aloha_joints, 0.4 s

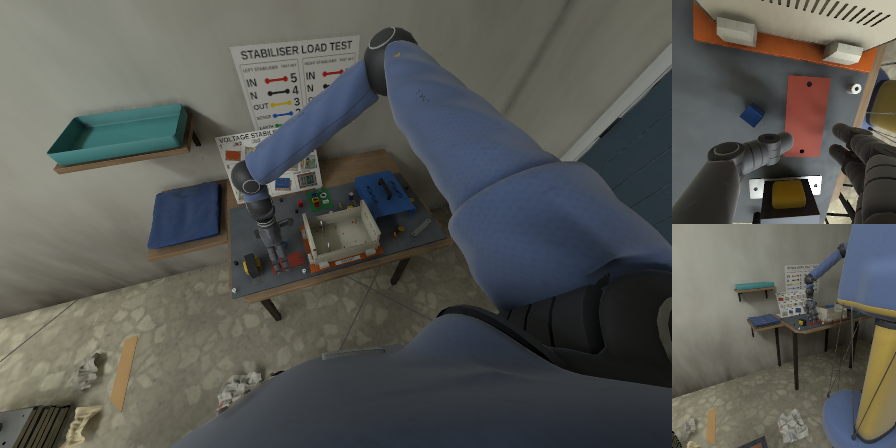R joints 95 10 -122 106 -59 1 -1, 607 58 827, -8 0 -100, -99 -9 8, 50, tips 0 0 170, 15 73 178, -15 73 178. Torso joints 776. Base. Head -17 53. Camera 129 -25 1583, 58 -18 -80, -30 -96 0
[1.659, 0.179, -2.131, 1.858, -1.023, 0.009, -0.025, 0.33, 0.000, 0.000, 0.170, 0.015, 0.073, 0.178, -0.015, 0.073, 0.178, 0.776, 0.000, 0.000, 0.000, -0.300, 0.918]

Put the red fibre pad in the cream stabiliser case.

[1.657, 0.179, -2.132, 1.855, -1.022, 0.009, -0.028, 0.33, 0.000, 0.000, 0.170, 0.015, 0.072, 0.178, -0.015, 0.073, 0.178, 0.776, 0.000, 0.000, 0.000, -0.300, 0.918]
